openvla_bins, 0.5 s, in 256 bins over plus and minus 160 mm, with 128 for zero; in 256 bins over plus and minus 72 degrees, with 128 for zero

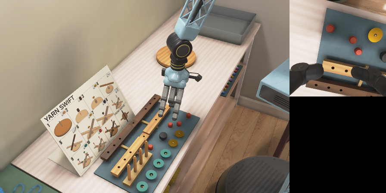R 135 13 1343, 1 75 66, -33 62 -71, 46, tips 0 -36 158, 30 125 157, 0 33 160, -30 122 159. Base. Camera 1006, -1 -76 -65

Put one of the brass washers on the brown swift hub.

122 184 77 128 102 105 78 128 128 128 128 128 128 128 128 128 128 128 128 128 128 128
